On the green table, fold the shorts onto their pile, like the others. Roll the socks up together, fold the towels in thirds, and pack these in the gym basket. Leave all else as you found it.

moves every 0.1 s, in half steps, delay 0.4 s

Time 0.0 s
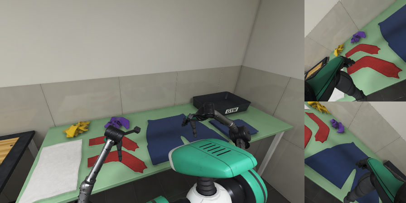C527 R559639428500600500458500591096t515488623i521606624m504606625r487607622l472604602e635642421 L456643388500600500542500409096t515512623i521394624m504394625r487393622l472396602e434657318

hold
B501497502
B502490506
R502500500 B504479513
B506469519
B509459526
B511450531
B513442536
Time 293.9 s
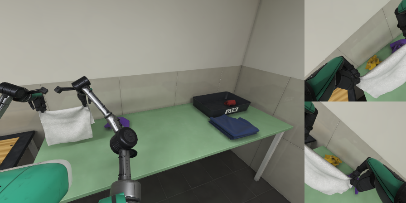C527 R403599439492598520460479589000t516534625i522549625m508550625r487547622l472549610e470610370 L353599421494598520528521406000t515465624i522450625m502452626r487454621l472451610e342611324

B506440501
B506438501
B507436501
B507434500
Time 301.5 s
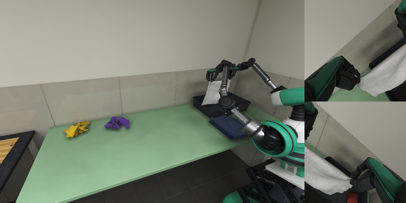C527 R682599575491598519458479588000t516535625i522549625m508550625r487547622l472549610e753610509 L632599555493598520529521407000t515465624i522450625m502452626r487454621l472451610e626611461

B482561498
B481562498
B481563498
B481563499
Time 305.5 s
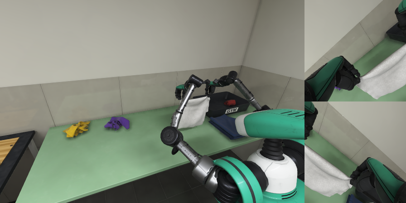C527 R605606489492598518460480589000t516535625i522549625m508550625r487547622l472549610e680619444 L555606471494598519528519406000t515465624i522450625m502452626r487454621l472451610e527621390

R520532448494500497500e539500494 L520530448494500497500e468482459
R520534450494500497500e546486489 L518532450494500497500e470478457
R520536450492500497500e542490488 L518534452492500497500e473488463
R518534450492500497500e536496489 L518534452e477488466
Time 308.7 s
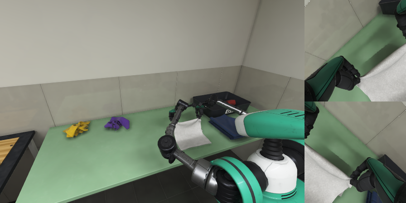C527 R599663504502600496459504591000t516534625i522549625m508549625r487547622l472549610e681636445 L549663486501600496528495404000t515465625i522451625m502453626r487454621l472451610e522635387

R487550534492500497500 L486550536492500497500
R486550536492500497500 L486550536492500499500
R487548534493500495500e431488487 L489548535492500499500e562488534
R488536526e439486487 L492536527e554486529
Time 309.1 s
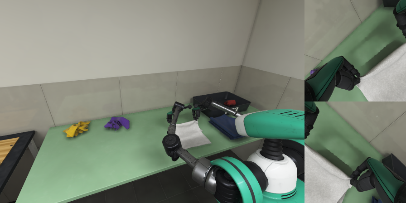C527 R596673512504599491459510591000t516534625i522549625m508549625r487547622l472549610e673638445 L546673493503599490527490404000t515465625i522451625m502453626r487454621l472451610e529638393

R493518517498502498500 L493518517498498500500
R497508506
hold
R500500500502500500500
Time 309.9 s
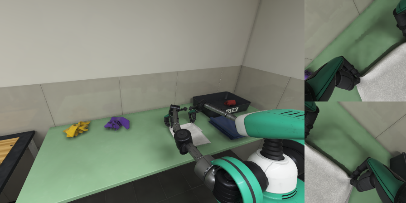C527 R593685520507598484460518590000t516534625i522549625m508549625r487547622l472549610e654637441 L543685502505598483528482406000t515465625i522451625m502453626r487454621l472451610e545636402

hold
hold
L498498498
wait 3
R500498498t504537482 Lt505463482i497521489r500499500
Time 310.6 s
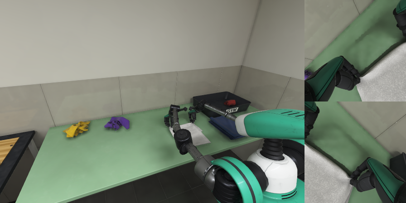C527 R593685520507599484460517590000t516534625i522549625m508549625r487547622l472549610e654637441 L543685502505598483528483405000t515465625i522451625m502453626r487454621l472451610e545637402

Rt502527489i498489495m497497497r499506501l499505500 L500500500t503474489i498512494m502503496r499493501l499495500
R500496498t500505497i499507500m497509499r500513501l499516501 L500498500500502500500t501495498i500491501m500488501r500487501l498487501
Rt499489500i500519500m498516500r500521500l500523500 Lt500512500i499481500m500482500r500478501l500477500
R500494500502498502500t500486500i500519500m498520500l501516500 L500494500502500500500t500515500i499482500m501479500
R500492498t500486501i500517500r501510499l501507499 L500492498504500501500t500515501i499485499m501487499r500489499
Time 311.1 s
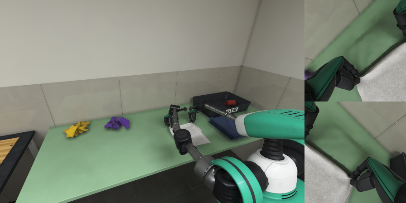C527 R593685520507599484460517590000t516534625i522549625m508550625r487547622l472549610e654637441 L543685502505598483528483406000t515465625i521451625m502452626r487453621l472451610e544637402

R502488498504500503500t500494500i500507499m499506500r500505499l501504499 L501488496506500503500t500506500i500494499l501496499
R501482494506500501500t500499500i500501500 L503482494t500501500i500498500
R504472490506500503500 L504472490506500501500
R505462481508500503500 L505462483508500501500
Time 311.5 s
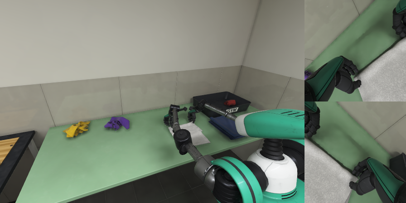C527 R593685520507599485459516590028t515525624i521568626m504569625r487568622l472571610e655637442 L543685502505599484527483405029t515475624i521432626m503431626r487431622l472428610e544637402

R510456461509500505500 L508456461512500504500
R513456439511500506500 L515456442512500504500
R520470422510500504500e590504506 L518470426510500504500
R523484415506500503500e583504499 L521484418506500501500e434506441
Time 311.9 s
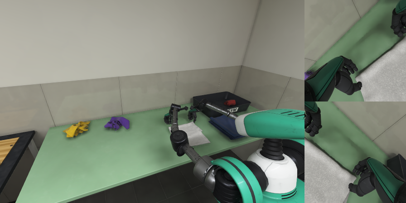C527 R594680519505599488459513590034t515522624i521572626m504572625r487572621l473574609e660638443 L543680501503599488527488405035t515478624i521428625m504428625r487429621l473426609e539637399

R526496411502500502500e574508495 L523496417504500501500e442504442
R526496411502500502500e566508492 L523496417504500501500
R526498411504500503500e558508491 L523500417502500500500
R524496411504500503500e552506488 L521498416502500500500
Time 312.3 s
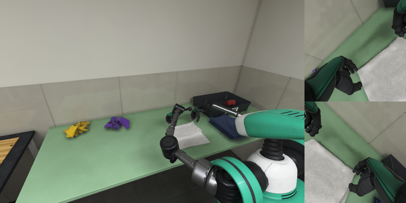C527 R596673507502600497459504591034t515522624i521571626m504572625r487572621l473574609e676638445 L546673489500600496528496404035t515478624i521428625m504428625r487429621l473426609e525638390

R524500411e547504487 L523502417504500501500
R524508411502500500500 L523508417
R523518415 L523520419500500500500
R522526422 L521526426500500500500
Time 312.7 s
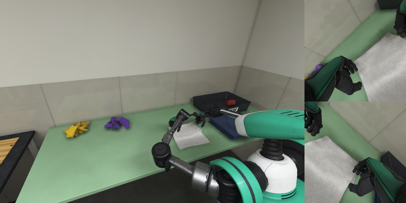C527 R601673489500600500459500591034t515522624i521571626m504572625r487572621l473574609e691640443 L551673472500600500528500404035t515478624i521428625m504428625r487429621l473426609e514639378

R517526442 L516526446
R512518463 L511516467
R504508484500498500500 L504508484
hold
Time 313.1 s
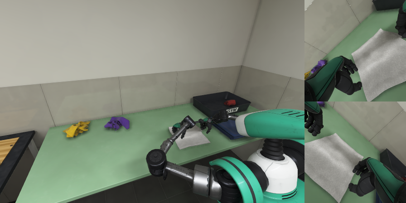C527 R606675471499600502459497591034t515522624i521571626m504572625r487572621l473574609e700642440 L555675456499600502528503404035t515478624i521428625m504428625r487429621l473426609e508640367

R500500500
hold
hold
R498518502 L502518500
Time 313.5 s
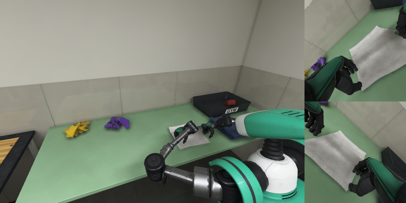C527 R608678465499600503459497591034t515522624i521571626m504572625r487572621l473574609e703644439 L557678449499600502528503404035t515478624i521428625m504428625r487429621l473426609e506642362

R493536503498502500500 L502536502
R491548503 L500548502
R493542503e496512499 L500544502
R496528499e500504500 L500528500
hold
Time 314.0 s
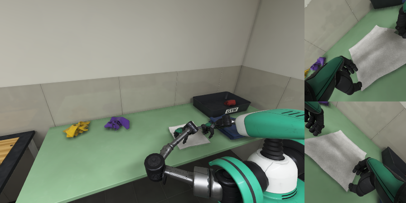C527 R608680465499600502458498591034t515522624i521571626m504572625r487572621l473574609e703644439 L557680449499600502528502404035t515478624i521428625m504428625r487429621l473426609e506642362

L500500500
hold
hold
hold
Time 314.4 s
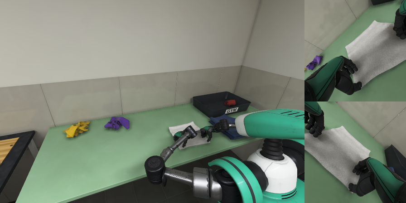C527 R606688466499600501459498591034t515522624i521571626m504572625r487572621l473574609e702647439 L557688450499600502528502404035t515478624i521428625m504428625r487429621l473426609e506646362

R500500500 L500500498
R500508500 L498508498
R500516500 L498516498
R500518500 L498518500
R500510500 L500512500
R500508500 L500506500
L500506500
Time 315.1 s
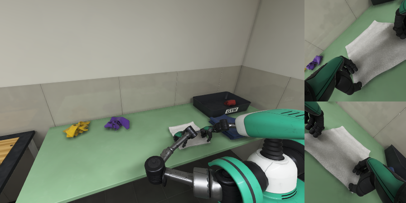C527 R606688466499600501459498591034t515522624i521571626m504572625r487572621l473574609e702647439 L557688450499600502528502404035t515478624i521428625m504428625r487429621l473426609e506646362

Rm500500501
L500508500m500500501
R500506500
L500506500i500501500
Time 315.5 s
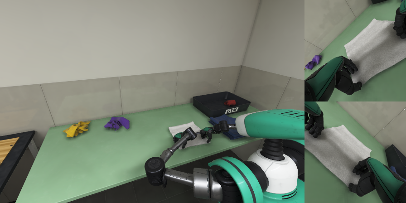C527 R606690466499600502459498591034t515522624i521571626m504571625r487572621l473574609e702648438 L557691450499600502528502404035t515478624i521428625m504428625r487429621l473426609e506647361

Rm501500500 Lm501500500
hold
Lt500500501
hold
Ri501501499
Rt500505500i500495500m499495500r500496500l500495500 Lt500495500i500505500m499505500r500504500l500505500
Ri500496500 Lt500494500
Ri500496500m500495500r500496500l500495500 L500506502t500494500i500505500m500505500r500504500l500505500
Rt500504500i500495500m500495500r500496500l500495500 Lt500494500i500506500m500505500r500504500l500505500
Rt500504500m500495500r500496500l500495500 L498504502t501494500i500506500m500505500r500504500l500505500
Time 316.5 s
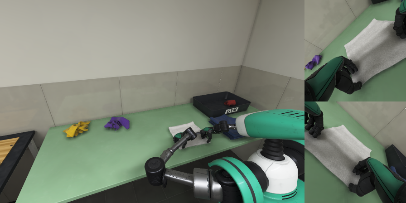C527 R606690466499600502459498591034t515522624i521571625m505571625r487572621l473574609e702648439 L557691449499600502528502404034t515477625i521429625m505429625r487429621l473426609e506647361

Rt500504500i500495500m500495500r500496500l500495500 Lt501494500i500506500m500505500r500504500l500505500
R502506500t500505500i500495500m500495500r500496500l500495500 Lt500493499i500506499m500505500r500504500l500505500
Ri500495500m500495500r500496500l500495500 L500506500t500494499i500507499m500505500r500504500l500505500
Rt500505500i500495500m500495500r500496500l500495500 Lt500494500i500506500m500505500r500504500l500505500
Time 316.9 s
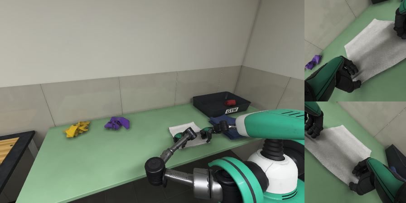C527 R606690465499600502459498591024t515526624i521566625m504565625r487567621l473567609e702648439 L557690450499600502528502404022t514472625i521435626m504435625r487434621l473433609e506647361

Rt500505500i500495500m500495500r500496500l500495500 Lm500505500r500505500l500505500
Rt500506500i500494500m500495500r500495500l500495500 Lt500495500i500506500m500505500r500505500l500505500
Rt500506500i500494500m500494500r500495500l500495500 Lt500493499i500507499m500505500r500505500l500505500
Rt500508499i500493499m500494499r500495500l500495500 Lt500492499i500508498m500506500r500505500l500505500
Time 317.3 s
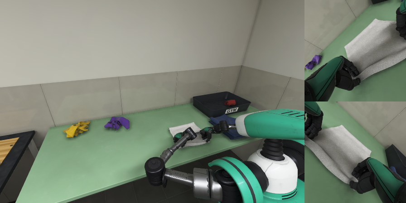C527 R606690466499600502459498591014t515530625i521560625m504559625r487561621l473561609e702648438 L557691450499600502528502404008t515465624i521442625m504442625r487439621l473439609e506647361

Rt500505499i500492498m500494499r500495500l500495500 Lt500496499i500504499m500507500r500505500l500505500
R500506500t501510497m500497499r500493500l500496500 Lt501488496i499508497m500504498r501507500l500504500
Rt503524491i499488495m501494497 Lt502473490i498516494m501507495
Rt505536483i498482491m501491494 L500506500t504461481i497522490m501510493r500503500
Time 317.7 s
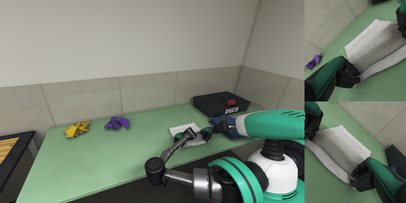C527 R606690465499600502459498591006t515533625i521555626m504554626r487556621l472554609e702648438 L557690450499600502528503404003t515463626i521446627m504446626r487445621l472446609e506647361

Rt506539480i497479490m501489494 Lt505458479i497524489m501511494
Lt505459478
R502506502
Rm500489494 L498506500
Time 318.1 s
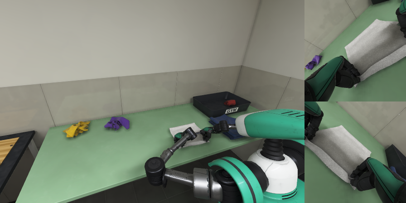C527 R606690466499600502459498591000t514536625i522551626m504551626r487548622l472549609e702648439 L557690450499600502528503404000t515463626i522447626m504448626r488452622l472451609e506647361

hold
hold
hold
hold
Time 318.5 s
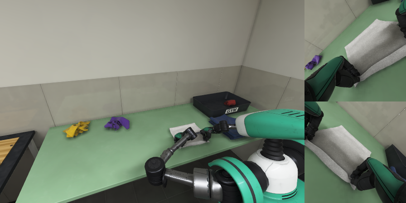C527 R606690466499600502459498591000t514537625i521551626m505551626r487547621l472549609e702648439 L557690450499600502528502404000t515462625i521448626m502450625r487453622l472451609e506647361

hold
hold
hold
L498508500
hold
L498506500
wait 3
R501496504500500500500 L497494504
R500484510502500500500 L497480508500500500500
R499466518504500501500 L496462514502500500500
R496450524504500501500t506535481 L495450517504500503500
R494442525504500501500t505528484 L492442523504500503500
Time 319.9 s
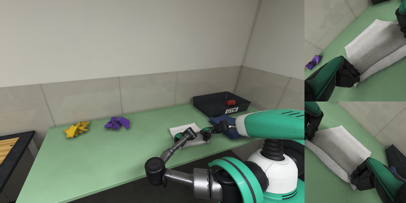C527 R606690466499600502459498591000t514538625i521551626m504551625r487547621l472549609e702648439 L557690450499600502528502404000t515462625i521448626m502450625r487453622l472451609e506647361

R492444525506500501500 L490444525504500501500
R492446527506500503500 L490444525506500501500
R492448525504500503500 L490448525
R493460519504500503500 L493458519504500503500
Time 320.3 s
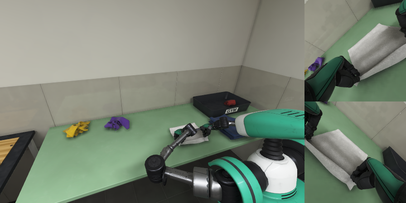C527 R606683469498600504459496591000t514546622i521548625m503552626r487547621l472549609e702646439 L556683453498600504528504404000t515462625i521447626m502450625r487453622l472451609e506645363

R496474512e495484503 L494474511
L497490504
R500496502
hold
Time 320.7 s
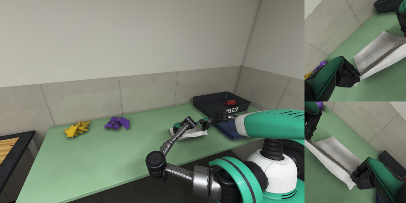C527 R604672475497600507459492591000t514546622i521549625m503552626r487547621l472549609e700642441 L554672458498600507528507404000t514462625i521447626m502450625r487453622l472451609e507642366

hold
hold
R497486508502500500500 L497486506502500500500
R493470517504500501500 L494470515504500501500e501484506
R489450529506500501500 L490450527506500501500
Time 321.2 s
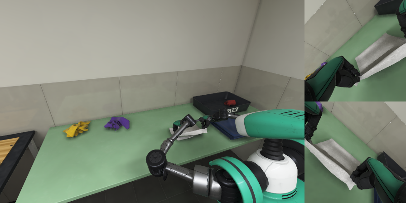C527 R603670476496600508459492591000t514546622i521549625m503552626r487547621l472549609e699640441 L554670459497600507528508404000t514462625i521447626m502450625r487453622l472451609e508641367

R488440537508500503500 L487440534508500501500
R486434540508500503500 L486434538510500502500
R483434542508500503500 L486432538510500504500
R483432542508500503500 L486432538510500504500
R484432540510500504500e475468506 L486430538510500504500
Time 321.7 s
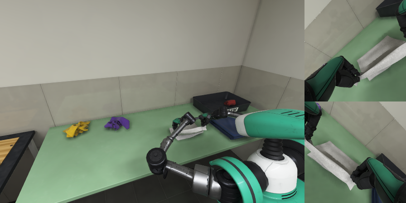C527 R602664479496599510459489591000t514546622i521549625m503552626r487547621l472549609e697639442 L553664462497599510528510404000t514462625i521447626m502450625r487453622l472451609e508638369

R484432540510500504500 L488432539510500502500e515470523
R484432540510500504500 L486432538510500502500
R485430542509500505500 L486432538510500504500
R484432540509500505500 L486432538512500504500
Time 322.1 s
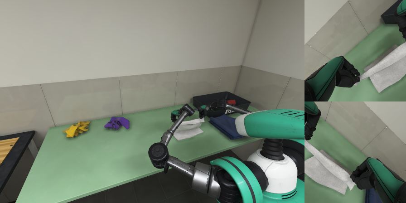C527 R599651488494599515459484590000t514546622i521549625m503552626r487547621l472549609e692634443 L550651470495599516528517405000t514461625i521447626m502450625r487453622l472451609e511634373

R485432542511500506500 L486432540512500504500
R483432542513500506500 L484432540514500504500
R483434542513502506500 L486434540514500504500
R484434540513502506500 L486434540514500504500
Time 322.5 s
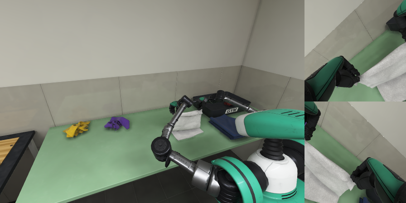C527 R595637496491597521460478589000t514546622i521549625m503552626r487547621l472549609e686628444 L547637479494597522527523406000t514461625i521447626m502450625r487453622l472451609e514629378

R486434540513500506500 L483432542514500504500e525468520
R485432542515500506500 L483432542516500504500e524468516
R485432542513500506500 L486432540516500504500t506460479
R484432540513500506500 L486432540514500504500
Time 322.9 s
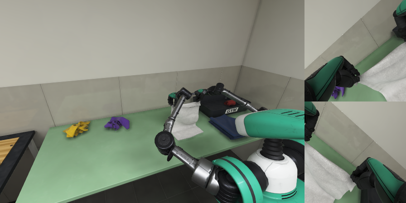C527 R592623505488595528461470587000t514546622i521549625m503552626r487547621l472549609e680622444 L544624487491595530526531409000t514461625i521447626m502450625r487453622l472451609e518624383

R484432540513500506500 L484432540514500504500
R486432540513500506500 L486432538514500502500
R486432538514500504500 L486430536514500502500
R486432536512500504500 L487432534512498504500
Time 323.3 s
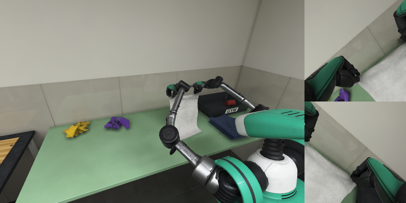C527 R589610514484592536462461584000t514546622i521549625m503552626r487547621l472549609e672617443 L540610496489592538525540412000t514461625i521447626m502450625r487453622l472451609e524617387

R490446527510500504500 L490450527510498504500
R494466515 L495468517
R497486508504502503500 L497486508504500501500
hold
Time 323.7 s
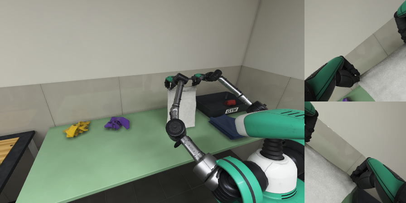C527 R586596523481588543464453580000t514546622i521549625m503552626r487547621l472549609e663610440 L537596505488588546524547415000t514461625i521447626m502449625r487453622l472451609e533610392

hold
R500498500502500500500
hold
hold
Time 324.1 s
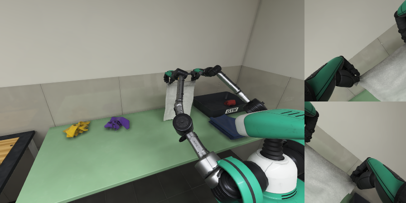C527 R584588527479586546464449578000t514546622i521549625m503552626r487547621l472549609e655604436 L536589509486586549524551417000t514461625i522447626m502449625r487453622l472451609e540605394

hold
B505501500
B512502501
B520504501
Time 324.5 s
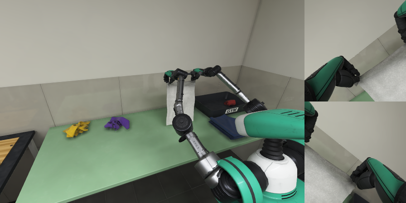C527 R584588527479586547465448578000t514546622i521549625m503552626r487547621l472549609e655604436 L536588509486586550524552418000t514461625i522447626m502449625r487453622l472451609e540606394

B525505501
B528505501
B526504501
B521504501
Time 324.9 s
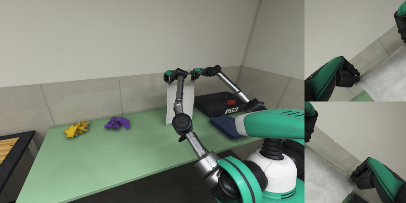C527 R583587528479585548465448578000t514546622i521549625m503552626r487547621l472549609e654604438 L535588510486585550524552418000t514461625i522447626m502449625r487453622l472451609e538606396

B513503500
R503494492500500500500
hold
hold
